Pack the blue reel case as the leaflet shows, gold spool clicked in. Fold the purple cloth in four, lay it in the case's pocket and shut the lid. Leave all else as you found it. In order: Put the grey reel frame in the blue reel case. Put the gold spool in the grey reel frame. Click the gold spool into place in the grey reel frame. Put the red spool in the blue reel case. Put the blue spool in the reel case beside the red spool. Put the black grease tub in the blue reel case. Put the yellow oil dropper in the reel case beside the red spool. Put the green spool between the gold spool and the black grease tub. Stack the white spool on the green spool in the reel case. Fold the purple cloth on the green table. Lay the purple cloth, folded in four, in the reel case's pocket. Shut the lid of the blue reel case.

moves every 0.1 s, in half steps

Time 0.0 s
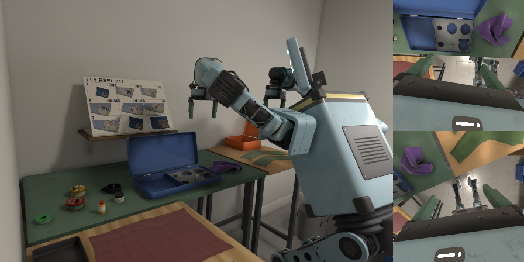C510 R606535569499600500589501547110e672505603 L508538519500600500589500546110e523504446

hold
Re493512505
Re480530510
Re473542512
Re471546511
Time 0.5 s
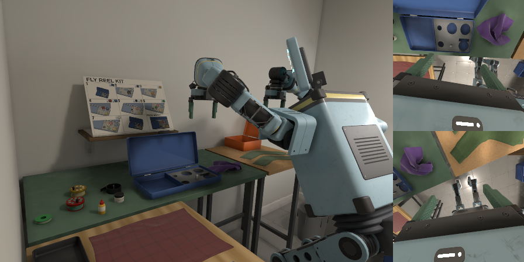C510 R606535569499600500589501546110e668510605 L508538519500600500589500546110e523504446

Re471544508
hold
hold
hold
B501501502
B503504507
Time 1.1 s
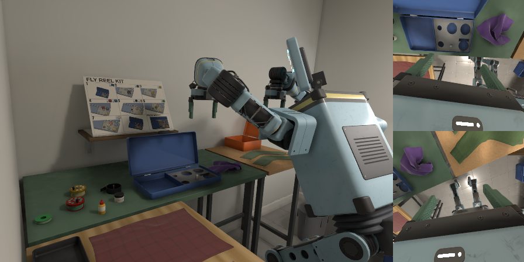C510 R606535569499600500588501547110e665516606 L508537518500600500588500547110e523504446

B506509516
B510515525
B513520534
B515524541
B518528549
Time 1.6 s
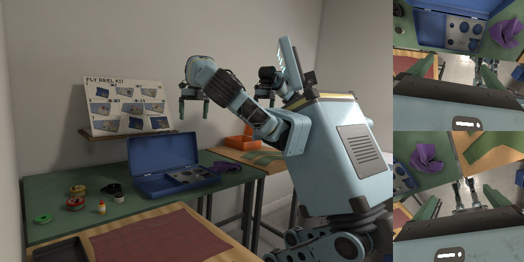C510 R588535565499600500583501555110e643516607 L496538505500600500583500555110e518504434

B520532554
B522535559
B522536562
B523537565
B524539566
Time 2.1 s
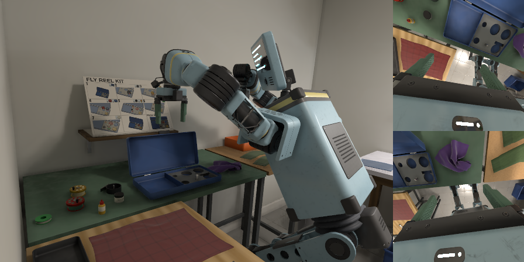C510 R551535549500600499569501573110e595516603 L475538470500600500569500573110e512504406

B524538565
B523537564
B522536561
B520534557
B519530552
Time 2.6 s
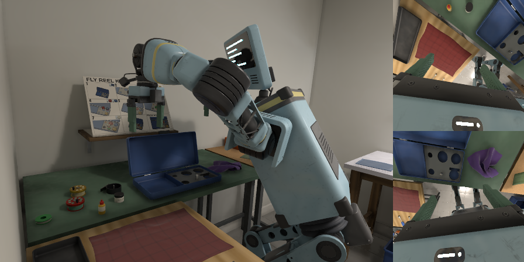C510 R517535524500600499550501587110e547515587 L461538430500600500550500587110e512504376

B517526546
B514522538
B511518530
B508513522
B505507513
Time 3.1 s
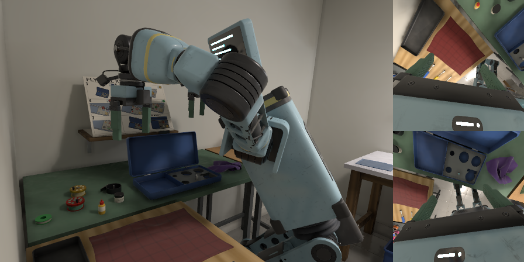C510 R500535506500600500538500593110e522515572 L458538405500600501538499593110e516504359

hold
hold
hold
hold
hold
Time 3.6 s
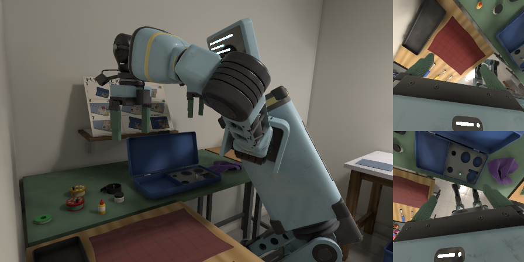C510 R500535505500600499537501593110e521515572 L458538404500600500537500593110e516504358

hold
hold
hold
L498502499
L497504495503498500500
L495506491506494502500
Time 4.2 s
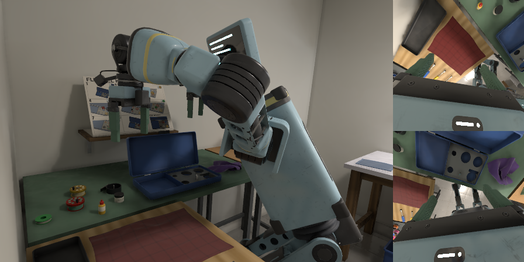C510 R500535505500600499537501593110e521516572 L457538403500600502536498593110e516505358

L491508485509492502500
L489514481510492500500
L484518478512490501500e504530482
L483524476513488503500e505536481
L480528477516488502500e502546478
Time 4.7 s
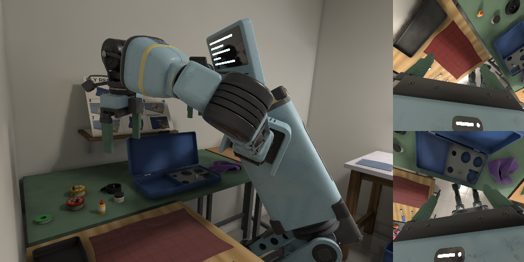C510 R500535505500600499537501593110e521516572 L454543398497599513527489595110e517513353

L478534480517488501500e496552479
L472538483520488500500
L467544490520488500500
L466550498521488499500e479566491
L464554507520490498500e472570496
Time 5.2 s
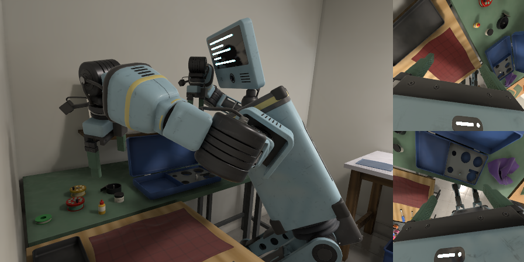C510 R500535505500600499537501593110e521516572 L446554395495595531517470594110e514529349

L460556519520492498500e465572503
L454556533520494498500e460570509
L453556547518498496500e451570517
L453558563515502497500e446564526
L457560578512508497500e442554536
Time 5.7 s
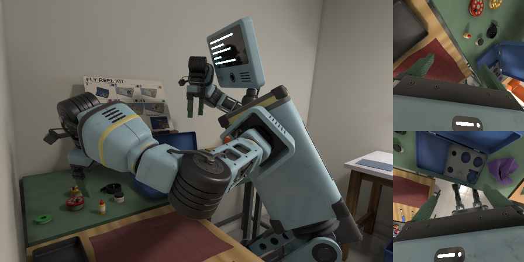C510 R500535505500600499537501593110e521515572 L433570407498589546514454588110e502548353

L461556589510514497500e437546545
L468554597507518495500e438536550
L474552601502522497500e434524558
L477544604498524499500e436512562
L481536605496524502500e438504566
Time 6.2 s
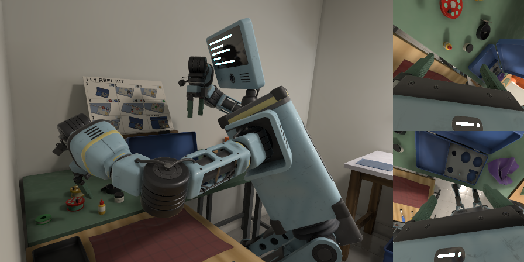C510 R500535505500600499537501593110e521516572 L425583433510587548529451582110e485557367

L486530606492524504500e444500568
L489526601489526507500e449492569
L492520595488526509500e450478570
L496516583485526509500e456472569
L498514574484524510500e464472566
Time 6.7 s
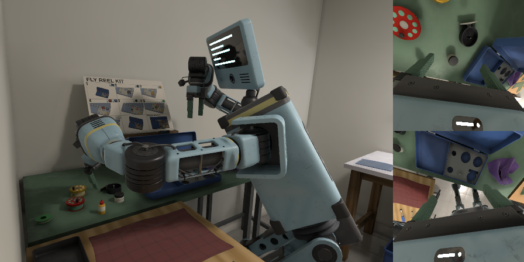C510 R500535505500600499537501593110e521516572 L422589459514593535551463578110e470553386

L498512564483524512500e469466562
L496512553481524511500e476468560
L497508543481522511500e481468554
L496506538483520512500e485466549
L495504529483518512500e490468543
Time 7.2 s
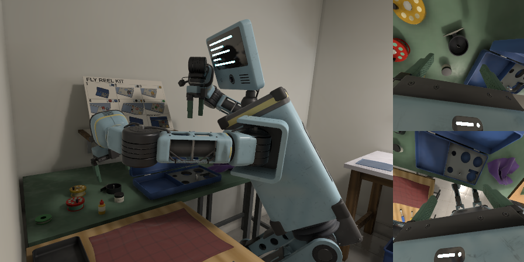C510 R500535505500600499537501593110e520516571 L421592472510598516569482570110e464544402

L491498524484516510500e492468542
L491500518484512510500e496472535
L492496514487510510500e497474530
L493498509488510509500e499476524
L493492509492508507500e498478522
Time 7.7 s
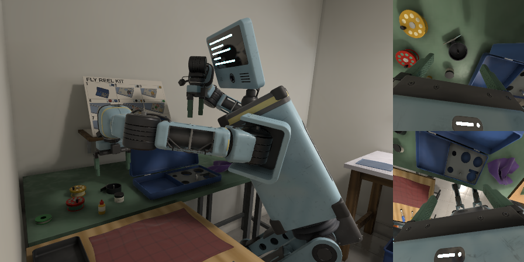C510 R500535505500600499537501593110e521515572 L419591476502600503577497563110e462536411

L496500505493506505500e499490514
L496496502495504503500
L497498500
hold
hold
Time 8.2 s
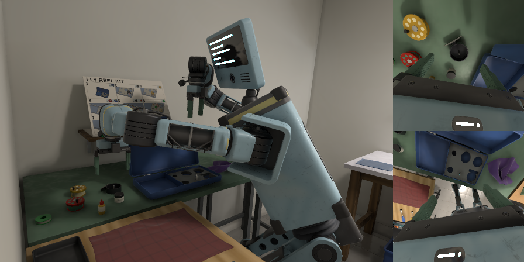C510 R500535505500600499537501593110e521516572 L418591477500600500579500561110e462535414

R498506522e513494523 L500500500500500500460
R497510549e529488548 L500500500500500500460
R496514576500502500500e547482570 L502500501500500500463
R498520593500502500463e564476581
R498520603500502500500e573480582 L500500500
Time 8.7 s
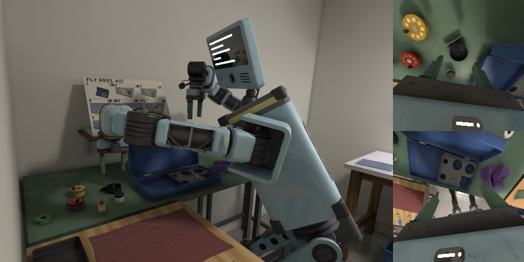C510 R499539523500600500538500592093e530512585 L418591477500600500579500561069e462535413

R499520608e574490578
R498522610498502499500e570500570
R498524610500504500500e560516562
R498526610
R499526608501502498500
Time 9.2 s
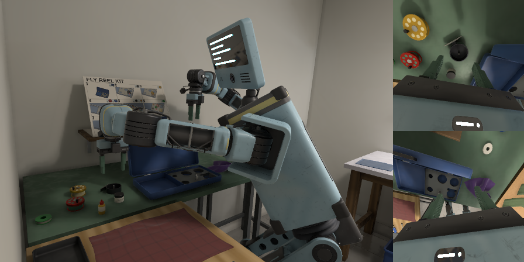C510 R498545552500600499540501592073e548514604 L418591476500600500579500561069e462535413

R497530607501502498500e554526545
R497534604e557514537
R495536603500502500500e551524535
R494542602500504500500e542532530
R492550601
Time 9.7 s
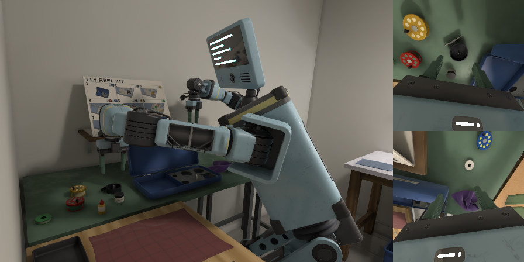C510 R496556581500600499542501591073e561522615 L418591477500600500579500561069e462535413

R490556597
R488564590503502500500
R487570584
R484576576500502500500
R482582572500504500500e507532508
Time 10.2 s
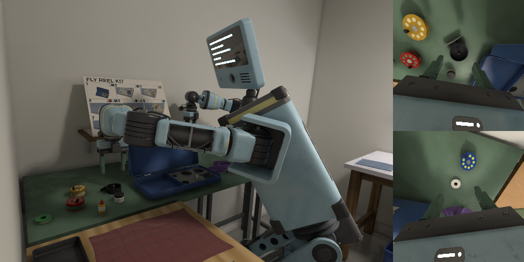C510 R492574604501600499544500590073e567532620 L418591476500600500579500561069e462535413

R479582565e498524503
R480576558502502501500
R484562546
R490544533
R495522516
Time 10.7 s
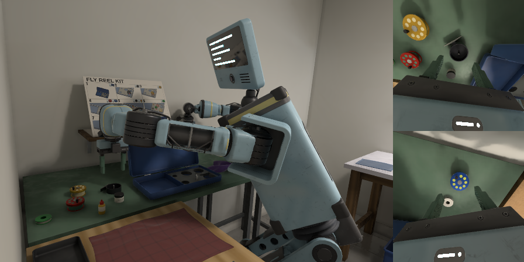C510 R488591617500600500545500589073e565539620 L418591477500600500579500561069e462535413

hold
hold
R500500500
hold
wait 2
L502516501500498500500
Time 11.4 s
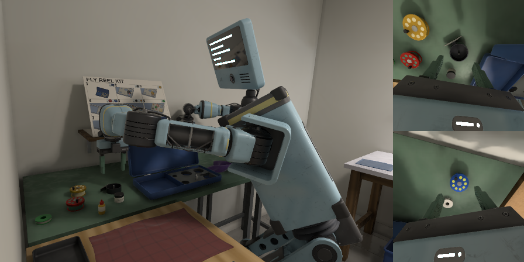C510 R488591617500600500545500589073e565539620 L418591477500600500579500562069e462535413

L502534501
L503548500500496500500e497518500
L501550498e498516499
L501548498e500516497
L503542500500498500500
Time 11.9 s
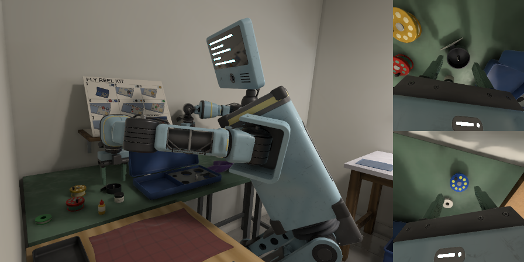C510 R488591617500600500545500589073e565539620 L419604476500600500577500563069e462539413

L502534501
L500528500
L500518500
hold
hold
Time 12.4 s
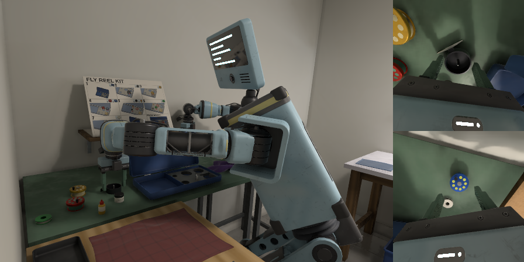C510 R488591617500600500545500589073e565539620 L419609477500600500577500564069e461542414

L500498500500500500494
hold
L500500500500500500494
L500500500500500500494
L500500500500500500494
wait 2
L500500500500500500494
hold
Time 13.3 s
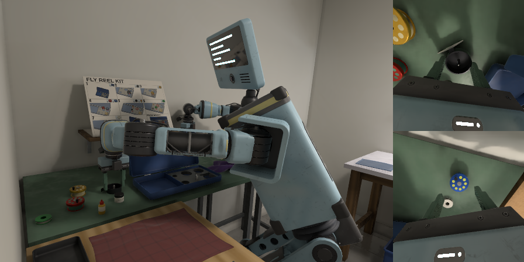C510 R488591617500600500545500589073e565539620 L419608477500600500577500564058e461542414

hold
L507480498
L520460498
L548450500
L578454500e510470462
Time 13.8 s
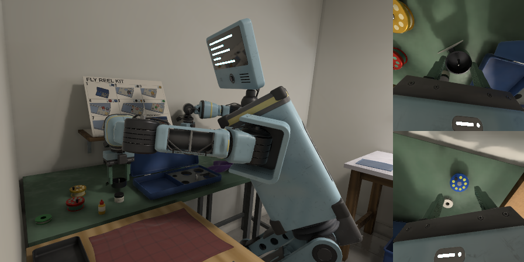C510 R488591617500600500545500589073e565539620 L426600476500600500577500564058e462539410

L596456504500502500500e510470462
L604456510501504498500e510472475
L605460519501510498500e507474488
L604464526500518497500e503478502
L602468535498524499500e500476520
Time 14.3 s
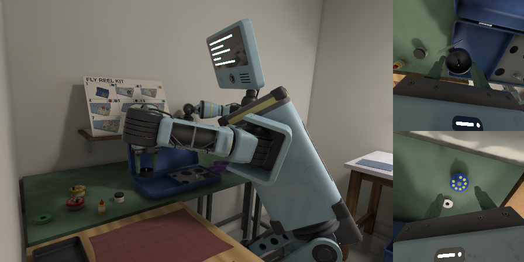C510 R488591617500600500545500589073e565539620 L454590481500600500583500556058e464532405

L603474540498526499500e497478533
L604480546501526498500e497478543
L600486551501526498500
L599492552501526498500
L599498555500528500500
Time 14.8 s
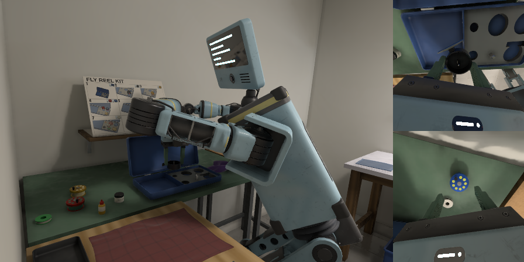C510 R488591617500600500545500589073e565539620 L481586494500600500594500534058e463527418

L596504555500528500500
L595510557501526498500e507490589
L595518557500524497500
L595522557500524500500
L591524553501526498500
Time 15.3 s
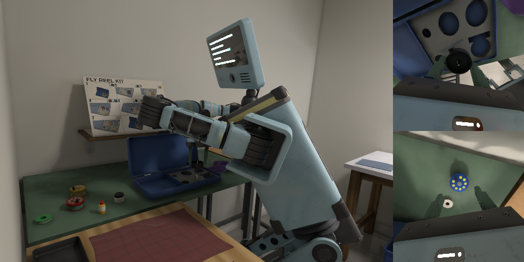C510 R488591617500600500545500589073e565539620 L506590510499600500599501510058e465525443

L584524548501526498500
L567522537501522498500
L549516525500514500500
L525508514500506500500
hold
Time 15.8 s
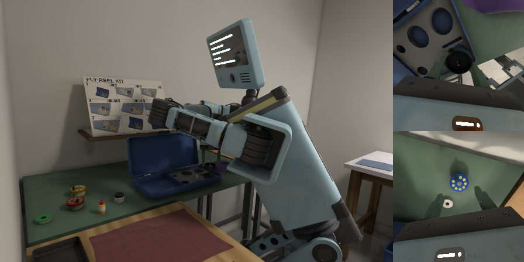C510 R488591617500600500545500589073e565539620 L520594518500600500600500496058e470528460

hold
hold
hold
L500516497e500500500
L498532496500498500500
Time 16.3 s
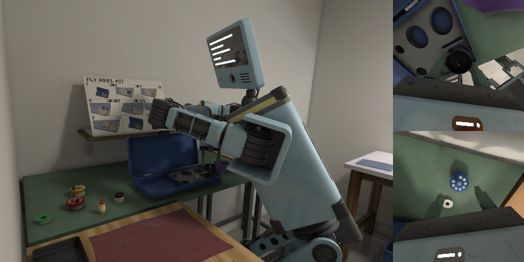C510 R488591617500600500545500589073e565539620 L519597517500600500600500497058e470529460

L498534496
L498528499
L500526497
L500526500
L500528500
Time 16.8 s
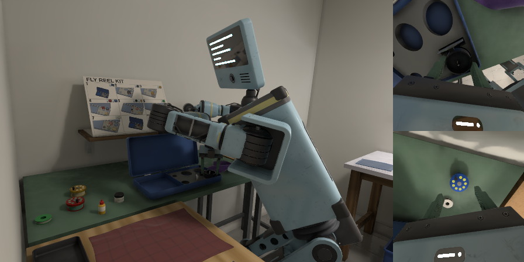C510 R488591617500600500545500589073e565539620 L519604517500600500600500497059e470533460

L500526500
L500522497
hold
hold
L499512494
L499512494500498500500
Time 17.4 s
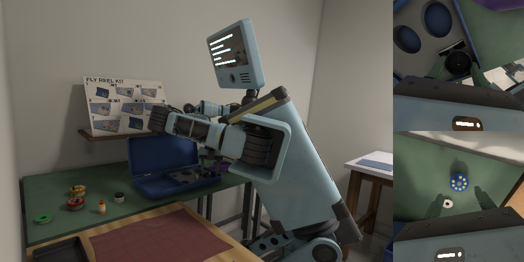C510 R488591617500600500545500589073e565539620 L519606517500600501600500497058e470534461

L499512494506500499500
L499512494512500497500
L501510496520500498500
L501510496524502499500
L501508496522502497500e486506466
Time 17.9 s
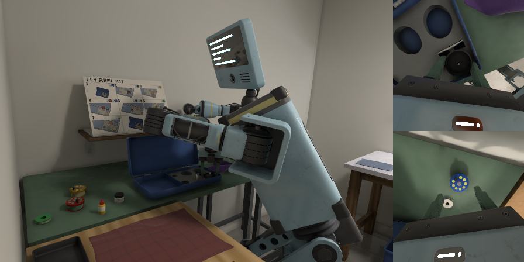C510 R488591617500600500545500589073e565539620 L519606518500598518600500497059e467536455

L502508494515502497510
L502508494507500498506
hold
hold
hold
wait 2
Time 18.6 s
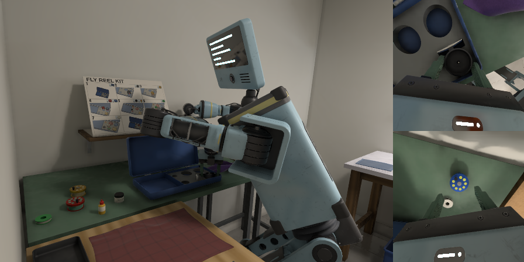C510 R488591617500600500545500589073e565539620 L519607517501597524600500497065e466536451

hold
L500500500494500501500
L499498502487500500500
L496496505483500499500
L498496506479500501500
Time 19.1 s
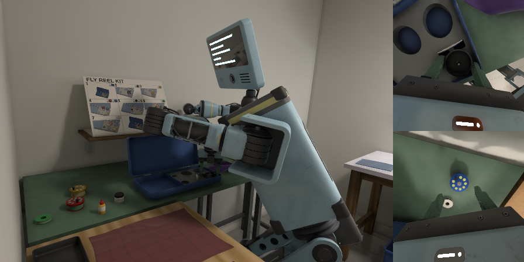C510 R488591617500600500545500589073e565539620 L519607517501599514600500497065e467535454

L498494506478500503500
L498494506479500501500
L498494503482500501500
L499496502487500500500
L499498502493500499500
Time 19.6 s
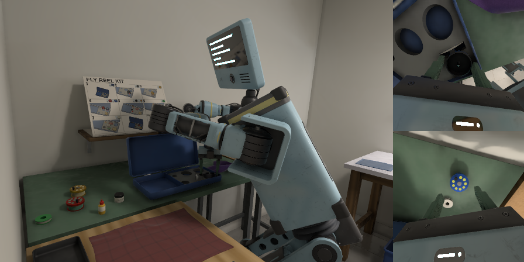C510 R488591617500600500545500589073e565539620 L518605519500600498600500497065e470534462

hold
hold
L500500500500500500494
hold
hold
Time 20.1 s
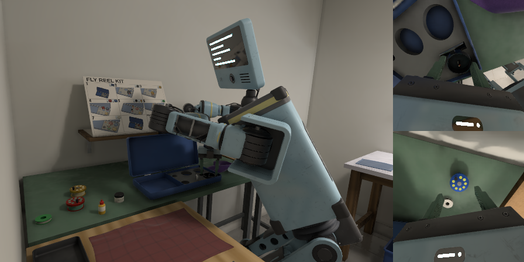C510 R488591617500600500545500589073e565539620 L518605519501600497600499497059e471534462

L500500500502500501494
hold
L500500500500500500495
hold
hold
hold
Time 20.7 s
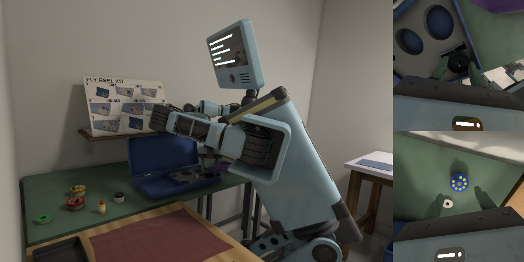C510 R488591617500600500545500589073e565539620 L518605519500600497600500497048e471534462

L501496498503500500500
L501492498506500499500
L501490498511500499500
L501492498517500501500
L501492498523500500500
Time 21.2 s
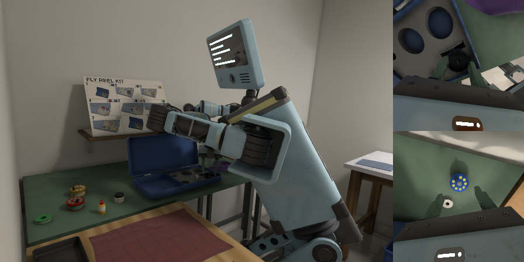C510 R488591617500600500545500589073e565539620 L519603518500600508600500497048e469533459

L503492500524500499500e487492467
L503494500520500498500e488494470
L501494498514500498500
hold
hold
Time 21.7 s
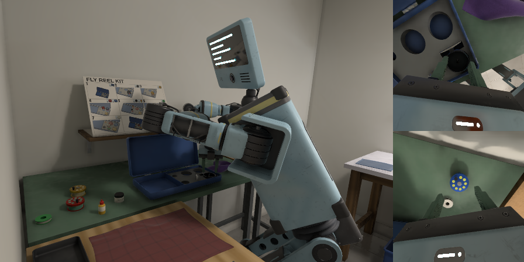C510 R488591617500600500545500589073e565539620 L519602518501598521600499497048e467532452

hold
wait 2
L491484495502500501500
L476468489
L446470475
L420480463500500500525
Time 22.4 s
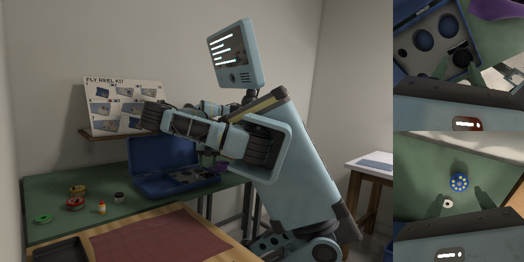C510 R488591617500600500545500589073e565539620 L513597515500598521600500497048e465530445

L405486456500494500500
L399488454500488500500
L397490453500482500500
L399492454500478500500e501502412
L398492455500472500500e506498424
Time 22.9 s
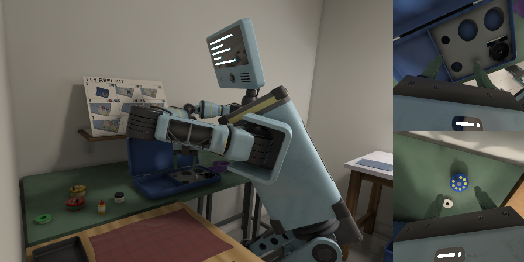C510 R488591617500600500545500589073e565539620 L487594503499598522600499509073e462531419

L395490456500470503500e508502428
L396492454500468503500e511502435
L396492454502468501500
L396494454502468501500
L395494456502468501500
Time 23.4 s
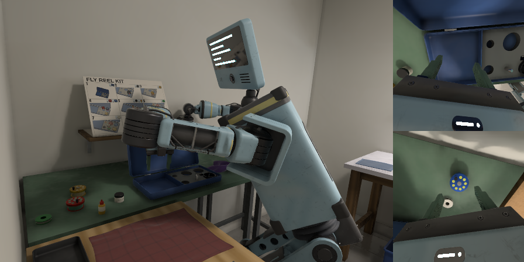C510 R488591617500600500545500589073e565539620 L459591490492597522593500538073e465533401

L396494457500468503500
L396496457499468502500e507498478
L394496457499470502500
L392496459502468501500
L395500459502468501500
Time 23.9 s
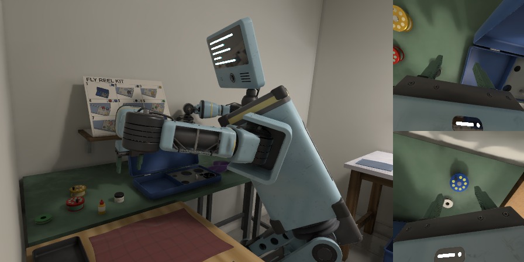C510 R488591617500600500545500589073e565539620 L430590478485597519578500563073e467534396

L393498462500468503500
L393500465500470503500
L393502467500470503500e492502529
L397500470500470503500e489502537
L404496473499472504500e488502544
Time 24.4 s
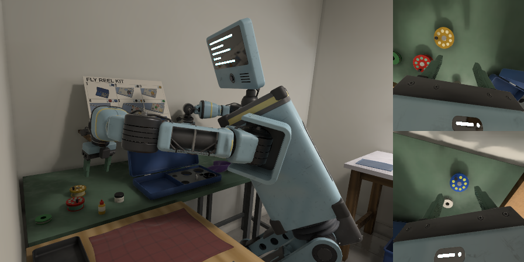C510 R488591617500600500545500589073e565539620 L402590468480597514556499583073e464536403

L424496476500478503500e490502538
L447498484500484503500
L472500493
hold
L499500502
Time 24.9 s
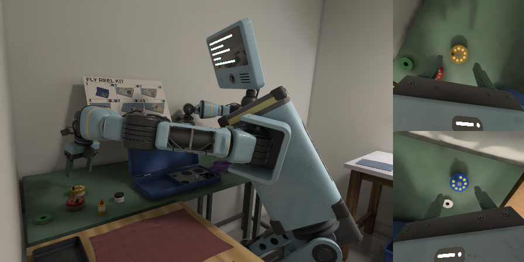C510 R488591617500600500545500589073e565539620 L390590464477597512546500589073e463537409

hold
hold
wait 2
L498514503500498500500
L496530505
L492544507
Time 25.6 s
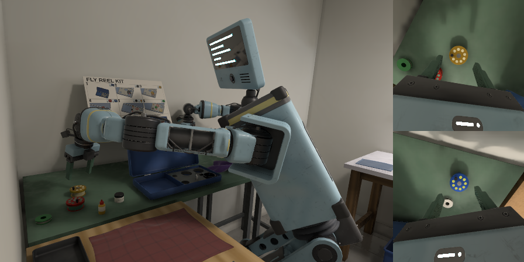C510 R488591617500600500545500589073e565539620 L389593465476596512545500589073e462538410

L492548507
L492546507
L493538505
L493532505500500500500
L495528503
